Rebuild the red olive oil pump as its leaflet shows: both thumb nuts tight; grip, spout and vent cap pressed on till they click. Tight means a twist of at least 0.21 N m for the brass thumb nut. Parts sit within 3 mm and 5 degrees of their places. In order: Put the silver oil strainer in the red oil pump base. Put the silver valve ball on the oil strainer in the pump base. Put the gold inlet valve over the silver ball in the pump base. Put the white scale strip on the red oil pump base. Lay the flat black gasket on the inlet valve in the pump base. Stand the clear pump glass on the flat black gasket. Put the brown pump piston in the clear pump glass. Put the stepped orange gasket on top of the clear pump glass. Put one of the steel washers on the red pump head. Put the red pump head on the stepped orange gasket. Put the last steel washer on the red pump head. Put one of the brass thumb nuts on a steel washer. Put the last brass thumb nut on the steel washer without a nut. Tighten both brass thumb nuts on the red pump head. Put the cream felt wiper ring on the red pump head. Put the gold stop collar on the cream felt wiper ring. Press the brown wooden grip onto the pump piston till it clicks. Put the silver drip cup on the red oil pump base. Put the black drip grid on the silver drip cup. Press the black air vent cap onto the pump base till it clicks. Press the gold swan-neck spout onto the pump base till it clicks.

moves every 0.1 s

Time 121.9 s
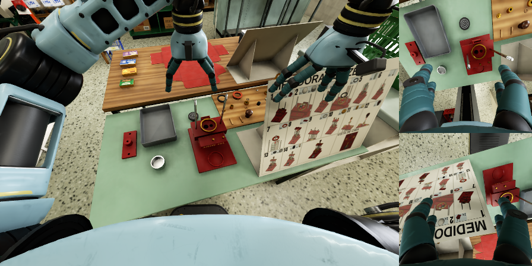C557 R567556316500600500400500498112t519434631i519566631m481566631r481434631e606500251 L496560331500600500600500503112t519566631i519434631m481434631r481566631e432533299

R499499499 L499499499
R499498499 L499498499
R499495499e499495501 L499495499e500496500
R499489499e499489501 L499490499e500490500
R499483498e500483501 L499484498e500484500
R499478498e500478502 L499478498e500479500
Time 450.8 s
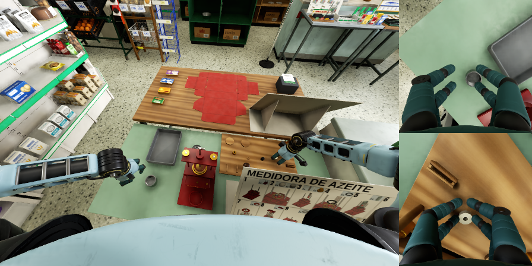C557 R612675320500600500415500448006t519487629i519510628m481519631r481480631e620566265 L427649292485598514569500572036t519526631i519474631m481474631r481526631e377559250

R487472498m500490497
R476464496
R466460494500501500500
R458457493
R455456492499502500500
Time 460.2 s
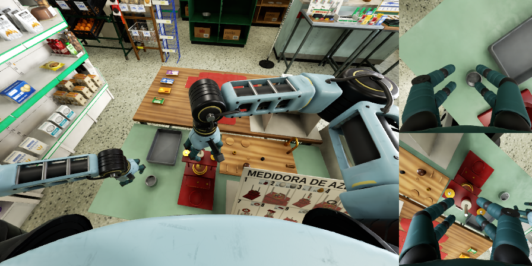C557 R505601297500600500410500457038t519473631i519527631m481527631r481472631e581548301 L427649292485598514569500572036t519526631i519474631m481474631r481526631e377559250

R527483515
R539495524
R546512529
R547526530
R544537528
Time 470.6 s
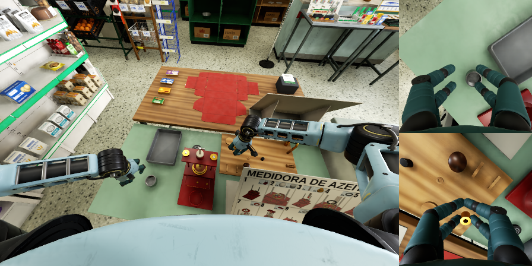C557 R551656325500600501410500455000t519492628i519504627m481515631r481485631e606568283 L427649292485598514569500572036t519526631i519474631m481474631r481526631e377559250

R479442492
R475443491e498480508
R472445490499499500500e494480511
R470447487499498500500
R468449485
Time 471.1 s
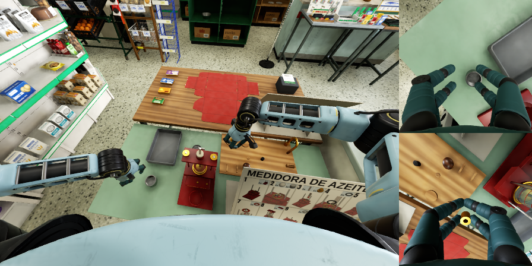C557 R542634322500600501411500455000t519492628i519504627m481515631r481485631e606559286 L427649292485598514569500572036t519526631i519474631m481474631r481526631e377559250

R466450483
R465451481500499500500
R464453478500498500500
R464455475
R463457471499498500500
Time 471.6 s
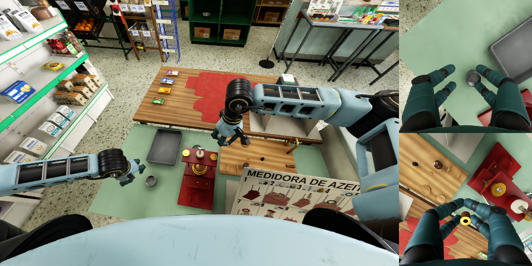C557 R525610313500600501412500453000t519492628i519504627m481515631r481485631e599553293 L427649292485598514569500572036t519526631i519474631m481474631r481526631e377559250

R463460469e470481518 Le500500501
R463465467
R464472468499499500500
R468483473
R473493480
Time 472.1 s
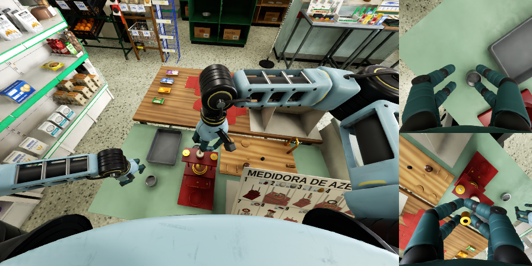C557 R510596301500600501413501451000t519492628i519504627m481515631r481485631e585545300 L427649292485598514569500572036t519526631i519474631m481474631r481526631e377558250

R484498488
R493499494
hold
hold
hold
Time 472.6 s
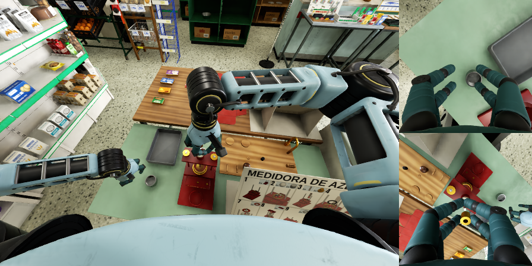C557 R504595297500600500413500451000t519492628i519504627m481515631r481485631e580545302 L427649292485598514569500572036t519526631i519474631m481474631r481526631e377558250

hold
hold
R501504499
R502509499
R502513499
R502512499
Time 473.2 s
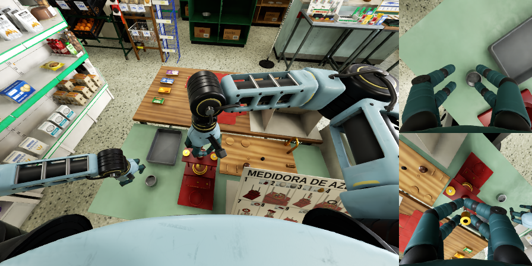C557 R504598297500600500413500451000t519492628i519504627m481515631r481485631e581546302 L427649292485598514569500572036t519526631i519474631m481474631r481526631e377558250

R501508499
hold
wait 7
R502500499
hold
hold
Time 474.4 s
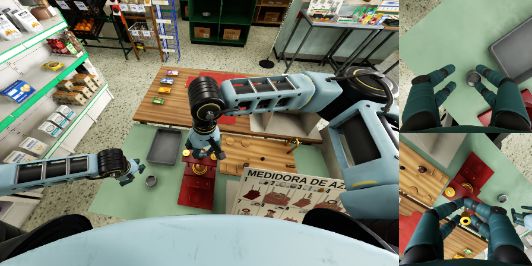C557 R505600297500600500413500451000t519492628i519504627m481515631r481485631e581547302 L427649292485598514569500572036t519526631i519474631m481474631r481526631e377558250

hold
R502501498
R503503498
R503504498
R502505498
hold
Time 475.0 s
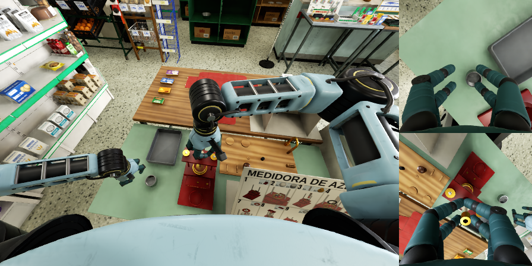C557 R505601297500600500413500451000t519492628i519504627m481514630r481485631e582548301 L427649292485598514569500572036t519526631i519474631m481474631r481526631e377558250

hold
hold
hold
hold
hold
hold
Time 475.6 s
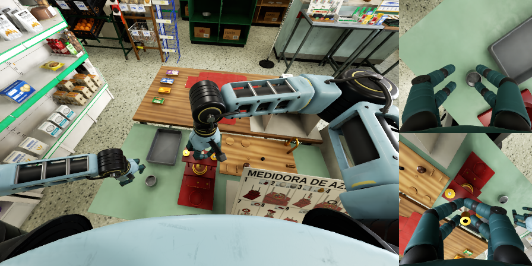C557 R505602297500600500413500451000t519492628i519504627m481514630r481485631e582548301 L427649292485598514569500572036t519526631i519474631m481474631r481526631e377558250

hold
R500504499
R500508499
R500516499
R501520499
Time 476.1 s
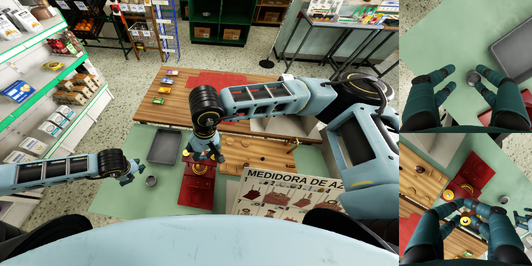C557 R505605297500600500413500451000t519492628i519504627m481514630r481485631e581549302 L427649292485598514569500572036t519526631i519474631m481474631r481526631e377558250

R501520499
R501516499
R501510499
hold
hold
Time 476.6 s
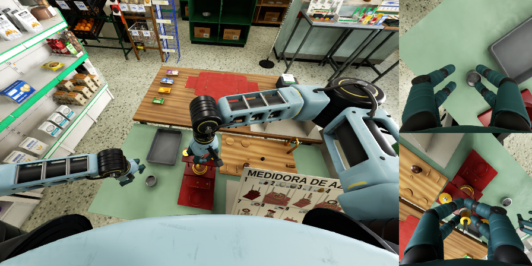C557 R505611297500600500413500451000t519492628i519504627m481514630r481485631e581552301 L427649292485598514569500572036t519526631i519474631m481474631r481526631e377558250

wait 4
Rt500503499i500495497m500484493r500517492
Rt500496501i500505501m500493497r500507496
Rt500488503i500515504m500505500r500496500
Rt500486503i500519504m500508501r500492500
Ri500515503m500509501r500491501
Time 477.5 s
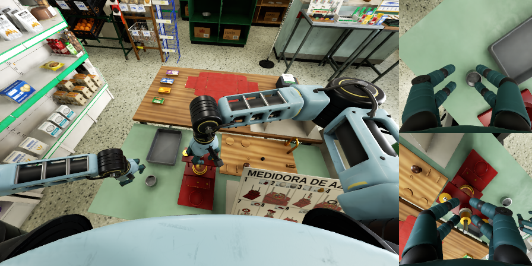C557 R505611297500600500413500451021t519480631i519517630m481519631r481481631e581552301 L427649292485598514569500572036t519526631i519474631m481474631r481526631e377558250

Rr500494501
Rm500503500
hold
hold
Rm500499500r500500499
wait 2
R501491499t500490500i500510500m500509500r500491500
R501483499
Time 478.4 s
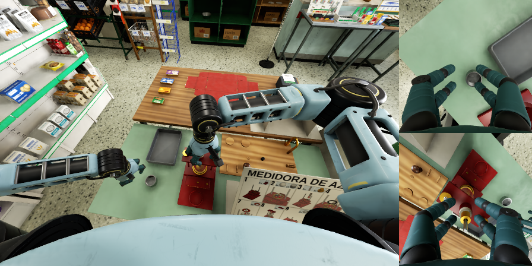C557 R505610297500600500413500451038t518473631i519526631m481526631r481473631e581552301 L427649292485598514569500572036t519526631i519474631m481474631r481526631e377558250

R501476499
R501475499
R502475500m500502500
R506475503
R518478511500499500500
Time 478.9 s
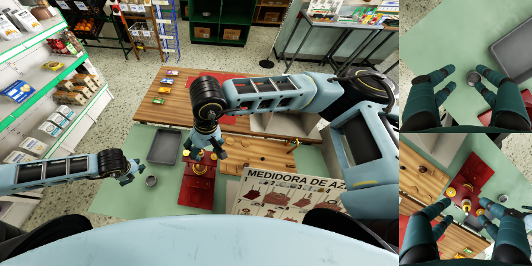C557 R506599298500600500413500451048t519468631i519532631m481532631r481468631e582547301 L427649292485598514569500572036t519526631i519474631m481474631r481526631e377558250

R531484520
R543499525
R550515525
R552529522
R550537519500499500500
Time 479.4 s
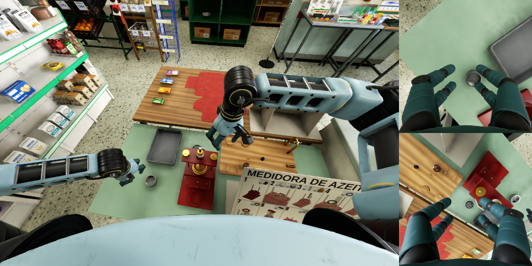C557 R525602309499600500413499450049t518467631i519532631m481532631r481468631e598549293 L427649292485598514569500572036t519526631i519474631m481474631r481526631e377558250

R547543514
R545547511501499499500e529513474
R543550508501499499500
R541551505
R538553503
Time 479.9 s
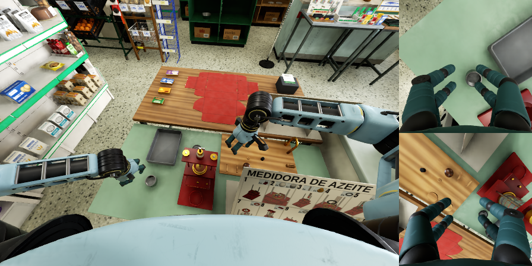C557 R544624314499600499414499449049t519467631i519532631m481532631r481468631e612556282 L427649292485598514569500572036t519526631i519474631m481474631r481526631e377558250

R536555501
R533557499501499499500
R530559497
R526558496501499500500
R523556496e499514496
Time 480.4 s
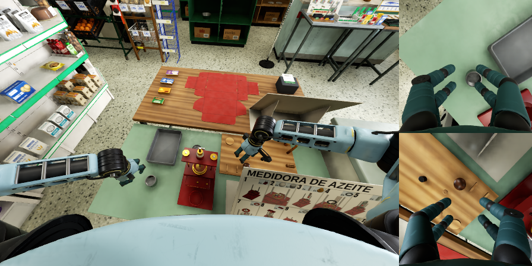C557 R558650314500600499415499448049t518467631i519532631m481532631r481468631e616563275 L427649292485598514569500572036t519526631i519474631m481474631r481526631e377558250

R518547496
R512536497
R506521497
hold
hold
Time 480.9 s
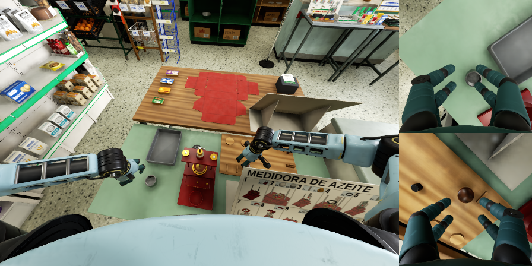C557 R562662313500600500415500448049t518467631i519532631m481532631r481468631e615567274 L427649292485598514569500572036t519526631i519474631m481474631r481526631e377558250

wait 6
R499500499
hold
hold
R500499499
hold
hold
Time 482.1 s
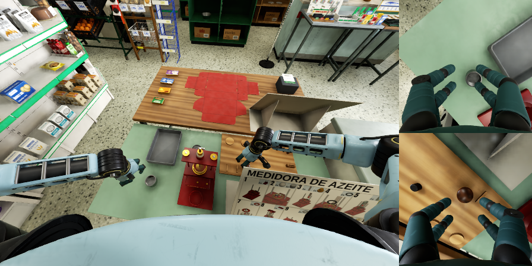C557 R562662313500600500415500448049t519467631i519532631m481532631r481468631e615567274 L427649292485598514569500572036t519526631i519474631m481474631r481526631e377558250

R500508499
R500517499
R500522499
R501521499
R501514499
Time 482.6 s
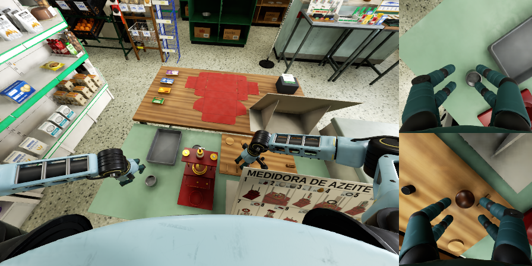C557 R562669313500600500415500448049t518467631i519532631m481532631r481468631e613570275 L427649292485598514569500572036t519526631i519474631m481474631r481526631e377558250

hold
hold
hold
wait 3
Rt500512500i500488500m500488500r500512500
hold
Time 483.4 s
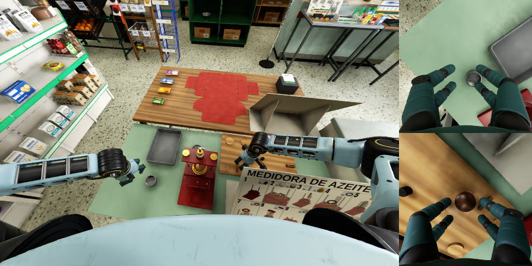C557 R562670313500600500415500448045t518470631i519531631m481530631r481470631e612571276 L427649292485598514569500572036t519526631i519474631m481474631r481526631e377558250

Rt500512500i500488500m500488500r500512500
Rt500502499i500498499m500497499r500502499
Rt500509497i500486496m500488496r500512496
Rt500517493i500473489m500477490r500523490
Rt500521491i500467485m500472486r500528486
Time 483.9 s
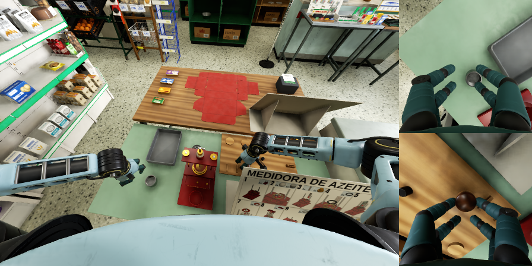C557 R562670313500600500415500448030t519478631i519524631m481516629r481483629e612571276 L427649292485598514569500572036t519526631i519474631m481474631r481526631e377558250

Rm500480490r500519490
Rt500523491i500465483m500485492r500515492
hold
hold
R500492499
R499483499
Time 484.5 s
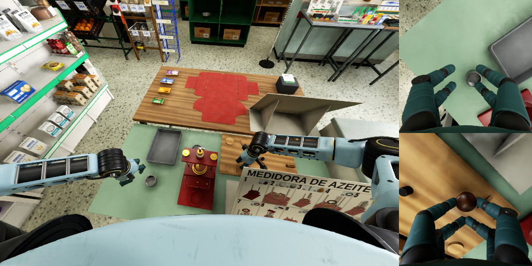C557 R562669313499600500415500448028t519479630i519523631m481505626r481495625e612571275 L427649292485598514569500572036t519526631i519474631m481474631r481526631e377558250

R496470500
R492460501
R486451502
R481445502e502481505
R475443502e498481510
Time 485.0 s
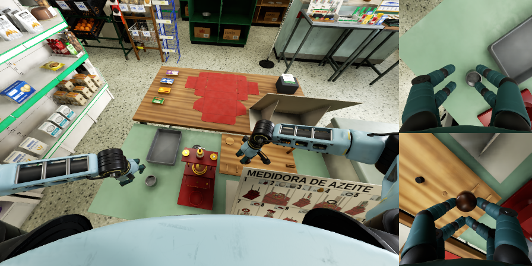C557 R556649314500600501415500448028t519479630i519523631m481505626r481495625e615564275 L427649292485598514569500572036t519526631i519474631m481474631r481526631e377559251

R471444501
R467446501
R463448500
R460450499499501500500
R458452498
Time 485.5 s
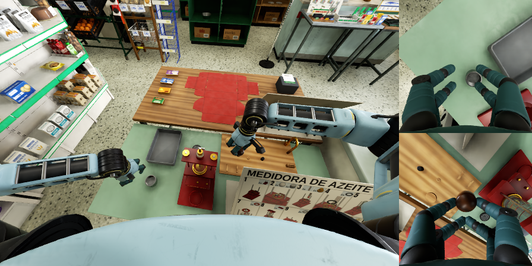C557 R543628314500600501415500448028t519479630i519523631m481505626r481495625e611558282 L427649292485598514569500572036t519526631i519474631m481474631r481526631e377558251

R456453497
R455454496500501500500
R455455495e465483528
R455455495500501500500e464482526
R455455494499501500500t500521492e461480525
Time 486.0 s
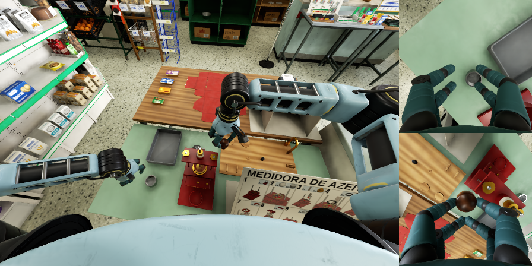C557 R521605313500600501414501450028t519479630i519523631m481505626r481495625e597552294 L427649292485598514569500572036t519526631i519474631m481474631r481526631e377559250

R455456493
R455461491
R455467490
R461480490
R469491491
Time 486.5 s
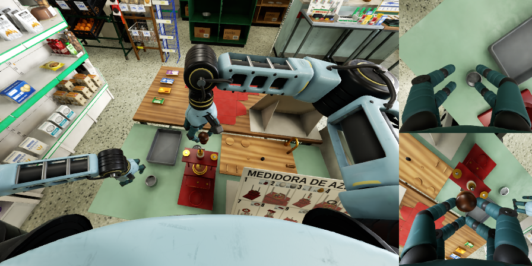C557 R501591309501600500413501450028t519479630i519523631m481505626r481495625e578544302 L427649292485598514569500572036t519526631i519474631m481474631r481526631e378559250

R482498494i500464482
hold
hold
hold
hold
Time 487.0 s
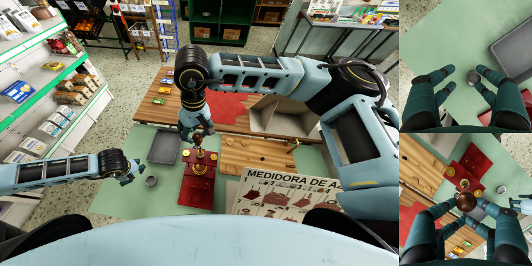C557 R498591308500600500413500450028t519479630i519523631m481505626r481495625e574544303 L427649292485598514569500572036t519526631i519474631m481474631r481526631e377559250

hold
hold
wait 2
R503500499
hold
hold
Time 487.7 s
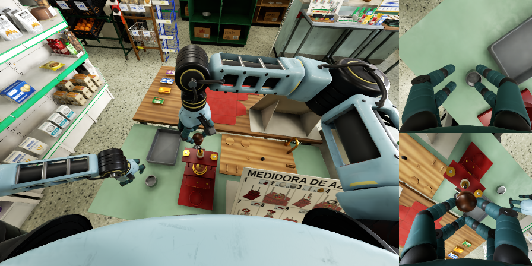C557 R498591308500600500413500450028t519479630i519523631m481505626r481495625e574544303 L427649292485598514569500572036t519526631i519474631m481474631r481526631e377559250

hold
R504504495501501501500
R507508491501501502500
R509512490501500502500
R507512492
hold
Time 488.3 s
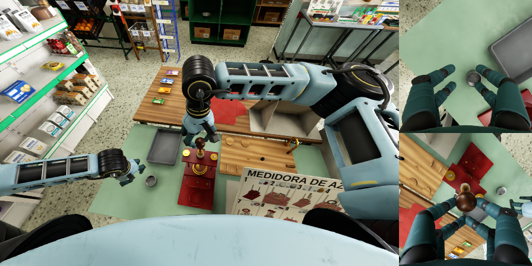C557 R500594306498600501413499450028t519479630i519523631m481505626r481495625e578546302 L427649292485598514569500572036t519526631i519474631m481474631r481526631e377559250

R502504498
hold
hold
hold
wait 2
R501501499
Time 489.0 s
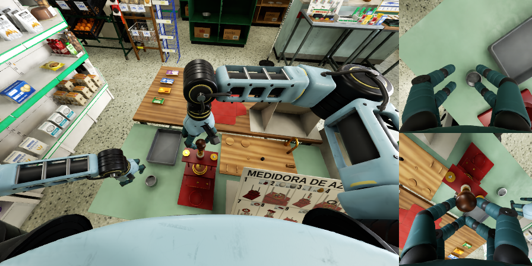C557 R501596305498600501413499450028t519479630i519523631m481505626r481495625e578546302 L427649292485598514569500572036t519526631i519474631m481474631r481526631e377559250

R501503499
R501505499
R501505499
hold
hold
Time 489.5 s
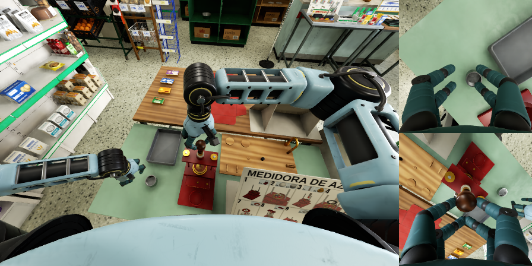C557 R501598305498600501413499450028t519479630i519523631m481505626r481495625e578547302 L427649292485598514569500572036t519526631i519474631m481474631r481526631e377559250

hold
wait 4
R501503499
R501507499
R501508499t500521493i500463481
R502507499
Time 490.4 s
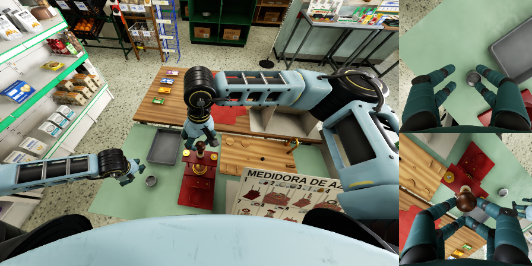C557 R500600305498600501413499450028t519479630i519523631m481505626r481495625e578548302 L427649292485598514569500572036t519526631i519474631m481474631r481526631e377559250

R502506499
R502506499
hold
hold
R502505499
hold
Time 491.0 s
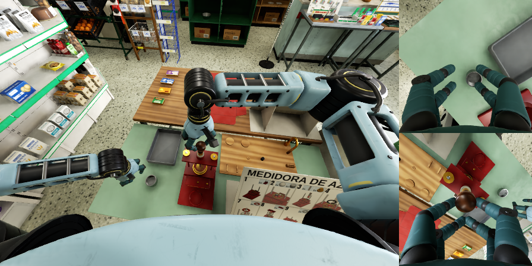C557 R501600306498600500413499450028t518479631i519522630m481505626r481495625e578549303 L427649292485598514569500572036t519526631i519474631m481474631r481526631e378559251

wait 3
R502502499
R502499499
R502496500
R502494499
R502494499
R501495499
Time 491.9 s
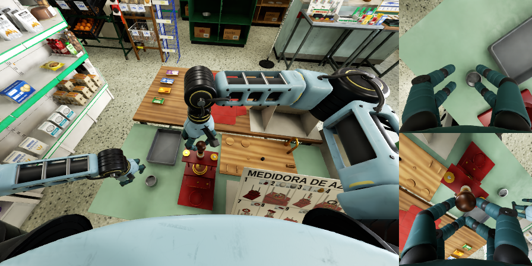C557 R501599305498600501413499450028t519478631i519522630m481505626r481495625e578548302 L427649292485598514569500572036t519526631i519474631m481474631r481526631e377558250

hold
hold
hold
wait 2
R501502499
R501505499
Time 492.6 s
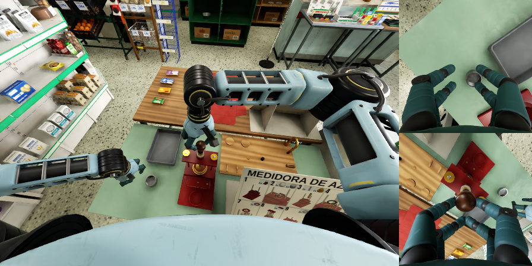C557 R500599305498600501413499450028t519478631i519522630m481505626r481495625e578548302 L427649292485598514569500572036t519526631i519474631m481474631r481526631e377559250

R501507499
R502506499
R502506499
R502507499
R502507499
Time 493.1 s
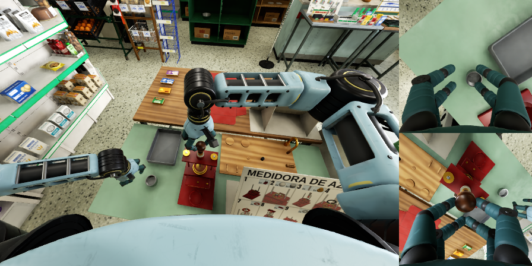C557 R501600306498600501413499450028t519478631i519522630m481505626r481495625e578549303 L427649292485598514569500572036t519526631i519474631m481474631r481526631e378559251

hold
Rt500524490i500466484
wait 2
Rt500512496i500481494m500492496r500508496
Rt500499500i500499500m500499500r500499500
Rt500497500i500501500m500502500r500498500
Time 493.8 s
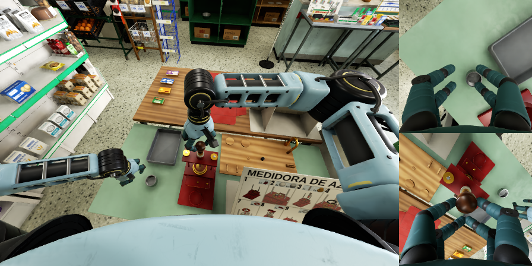C557 R501601306499600500413499450031t518478630i519525631m481506626r481493626e578549303 L427649292485598514569500572036t519526631i519474631m481474631r481526631e378559251

Rt500495501i500503500m500504500r500496500
Rt500491500i500507499m500515502r500486502
Rt500491501i500508500m500518504r500483504
Rt500496500m500517504r500483504
R501500499i500500501m500512503r500488503
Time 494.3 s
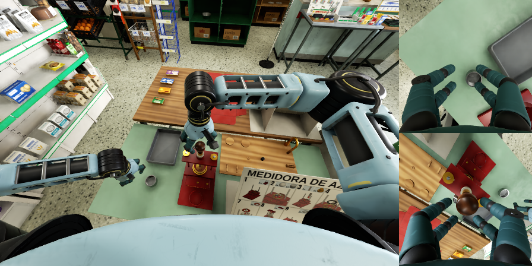C557 R501602305498600501413499450048t518469631i519533631m481524630r481476630e578549302 L427649292485598514569500572036t519526631i519474631m481474631r481526631e377559250

Ri500497501
Rt500501500i500497500m500504501r500496501
Ri500498500
Rm500502500
hold
Rr500499500
R501495499 L504503499t500512500i500488500m500488500r500512500
R501487499 L509510498t500518500i500482500m500482500r500518500
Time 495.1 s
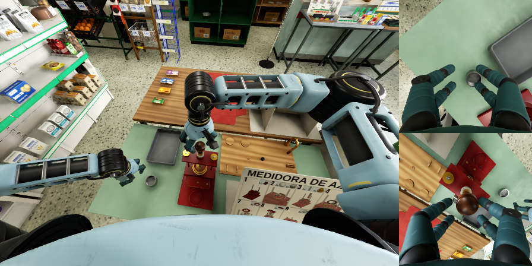C557 R501602305498600501413499450044t518470631i519530631m481530631r481470631e578549302 L427649292485598514569500572040t519528631i519472631m481473631r481528631e378559251

R503479499501499500500 L513516497
R505476500500497500500 L515518497r500510500
R513477504500492500500 L516518497
R524480508500486500500 L516518497
R534487511500482500500 L516519496
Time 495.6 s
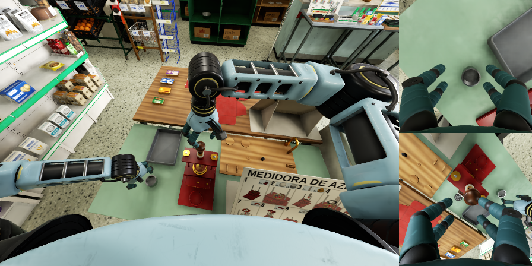C557 R505592307498600501418499443044t518470631i519530631m481530631r481470631e582545301 L433657291485598514569500572071t519544631i519457631m481457631r481543631e381564258

R541495513500479500500 L517519496
R543504513500478499500 L516519496
R543511513500477499500 L516518497
R542516512500477499500 L512514498
R541520511500477499500 L507508498
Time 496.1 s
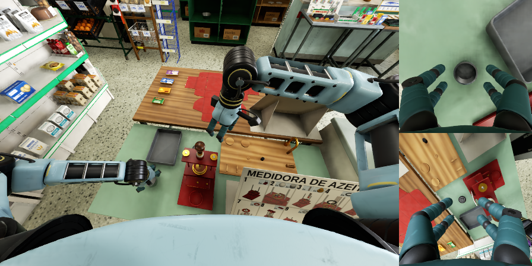C557 R522594313498600500442499419044t518470631i519530631m481530631r481470631e597548294 L440666290485598514569500572071t519544631i519457631m481457631r481544631e386571265

R540523508500477499500
R539524507500477499500
R538526506500477499500
R538527506501477499500
R537528505501477500500
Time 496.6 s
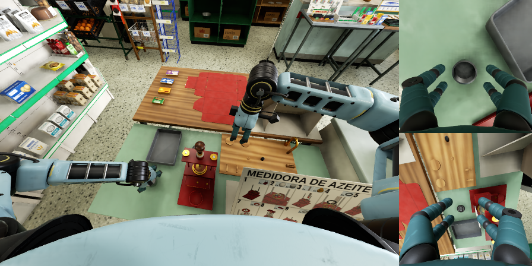C557 R540605317498600499474499403044t518470631i519530631m481530631r481470631e610553284 L440666290485598514569500572071t519544631i519457631m481457631r481544631e386571265

R537528504501477500500
R536529503501477500500
R536529503501477499500
R535530502501477499500
R535530502501477499500
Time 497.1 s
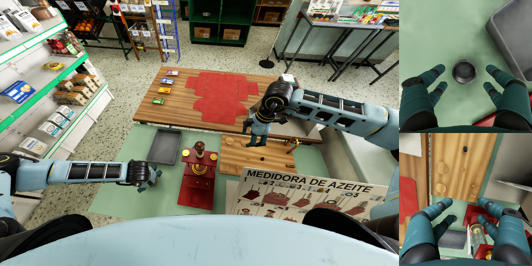C557 R556619320499600499510500401044t518470631i519530631m481530631r481470631e618556274 L440666290485598514569500572071t519544631i519457631m481457631r481544631e386571265

R536530501500477499500
R536529501500477499500
R536529501501477500500
R536529501501477500500
R536529501501477500500e506499488
